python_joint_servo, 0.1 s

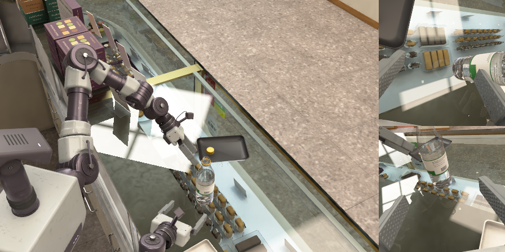R joints 80 10 -83 117 -31 -27 -86, 409 254 133, 16 91 -37, 98 -17 0, 104. L joints 33 131 -66 125 -7 13 -45, 352 522 103, 66 -12 -74, 30 -86 41, 104. Torso joints 918. Camera 638 -494 1224, -21 70 -68, 96 29 0
right.servo_j([1.405, 0.180, -1.442, 2.039, -0.535, -0.466, -1.497])
right.gripper.move(0.104)
left.servo_j([0.571, 2.289, -1.155, 2.179, -0.122, 0.223, -0.793])
left.gripper.move(0.104)
torso.move(0.918)

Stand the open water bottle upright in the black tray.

right.servo_j([1.405, 0.179, -1.442, 2.037, -0.535, -0.466, -1.498])
left.servo_j([0.720, 2.323, -1.348, 2.288, 0.038, 0.210, -1.193])
